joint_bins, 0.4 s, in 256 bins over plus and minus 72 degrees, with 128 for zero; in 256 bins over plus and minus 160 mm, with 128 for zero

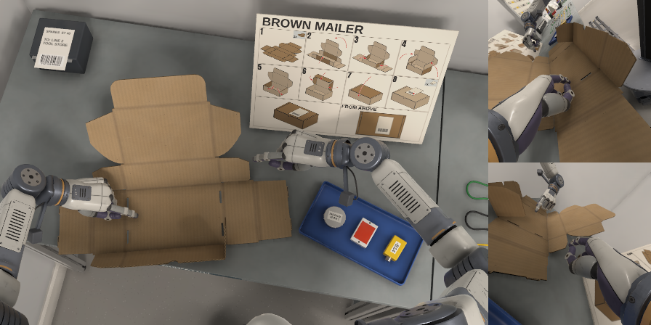R joints 9 39 -24 89 98 -44 -71, 513 -188 46, 23 38 -90, 46 77 44, 0, tips 32 78 95, 29 109 121, 5 40 64, -10 38 59, -22 37 55. L joints 50 35 -70 50 115 -74 -107, 532 227 0, -4 -14 -99, 24 96 -15, 0, tips 33 -78 95, 29 -110 121, 5 -40 64, -10 -37 59, -22 -37 55. Torso joints 841. Camera 129 4 1245, 32 -9 -94, -29 -96 -1

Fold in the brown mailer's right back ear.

131 118 123 117 121 133 126 0 128 128 128 128 128 128 128 128 128 128 128 128 128 128 128 128 128 128 129 128 128 128 0 128 128 128 128 128 128 128 128 128 128 128 128 128 128 128 128
